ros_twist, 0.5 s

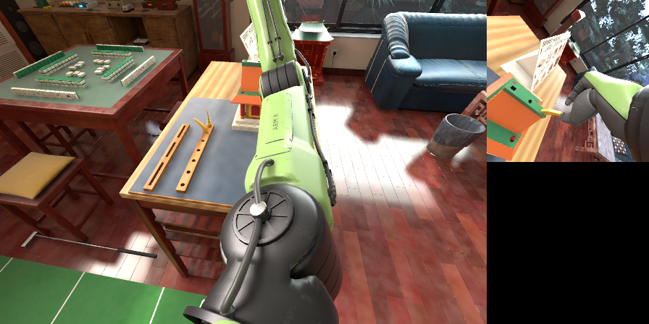R 220 -796 309, -35 -12 -93, 15 -99 7, 9, tips 15 30 125, 15 64 126, 6 43 74, -10 40 66. Base. Head -70 46. Camera 64 -76 513, 24 -65 -72, -94 -34 -1

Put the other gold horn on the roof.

twist: {linear: {x: -0.001, y: 0.002, z: 0.097}, angular: {x: 0.00, y: 0.00, z: 0.00}}
gripper: {position: 0.009}
thumb: {thumb_x: 0.000, thumb_y: 0.000, thumb_z: 0.000}
index: {index_x: 0.000, index_y: 0.000, index_z: 0.000}
middle: {middle_x: 0.000, middle_y: 0.000, middle_z: 0.000}
ring: {ring_x: 0.000, ring_y: 0.000, ring_z: 0.000}
cmd_vel: {linear: {x: 0.000, y: 0.000}, angular: {z: 0.000}}
head: {pan: 0.00, tilt: 0.00}
